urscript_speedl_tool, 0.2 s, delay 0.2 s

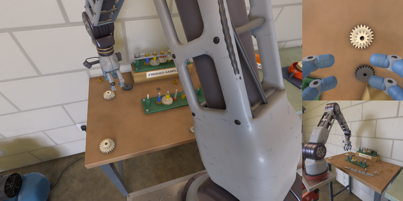R -166 416 487, 1 100 0, -50 0 87, 48, tips 19 -32 131, 18 32 131, -18 32 130, -18 -32 130. Base. Head -15 48. Camera 497, 0 74 68, 100 0 0

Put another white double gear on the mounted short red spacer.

speedl(in_tool([0.009, 0.008, 0.101, 0.02, -0.04, 0.30]), a=5)
rq_move(157)
set_thumb([0.000, 0.000, 0.000])
set_index([0.000, 0.000, 0.000])
set_middle([0.000, 0.000, 0.000])
set_ring([0.000, 0.000, 0.000])
set_base([0.000, 0.000, 0.00])
set_head([0.00, 0.00])
